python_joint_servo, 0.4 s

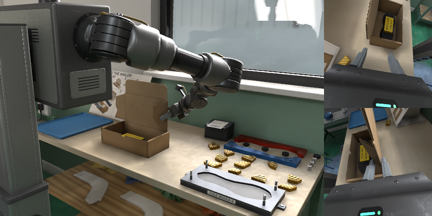R joints 71 26 -96 78 -32 24 51, 564 -18 946, -6 82 -57, 100 7 0, 19. L joints 76 61 -102 85 -41 37 34, 510 346 950, 4 -74 -68, -100 -6 0, 60. Torso joints 829. Base. Camera -444 -859 1346, 73 63 -26, 65 -76 1
right.servo_j([1.243, 0.454, -1.673, 1.362, -0.553, 0.424, 0.884])
right.gripper.move(0.019)
left.servo_j([1.332, 1.071, -1.779, 1.480, -0.718, 0.651, 0.593])
left.gripper.move(0.060)
torso.move(0.829)
base.move(0.000, 0.000, 0.000)

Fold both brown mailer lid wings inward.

right.servo_j([1.245, 0.443, -1.671, 1.345, -0.554, 0.423, 0.887])
right.gripper.move(0.009)
left.servo_j([1.322, 0.795, -1.830, 0.945, -0.712, 1.011, 0.494])
